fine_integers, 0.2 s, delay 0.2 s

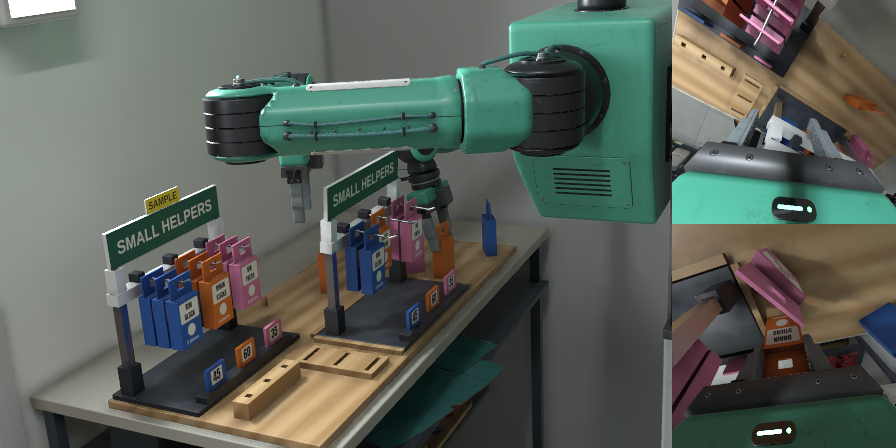R 450 -279 97, -23 2 -97, -7 -100 -1, 55. L 567 78 264, 0 0 -100, 38 -93 0, 72. Base. Camera -272 1444 724, 47 -83 -29, -88 -47 -8
44959,-27939,9685,-31034,1135,3701,5531,56669,7842,26390,-30801,-6077,-83,7244,0,0,0

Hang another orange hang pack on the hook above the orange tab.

44744,-27829,12799,-30785,-2699,3122,5330,56632,7837,26412,-30804,-6078,-89,7244,1,-3,-1
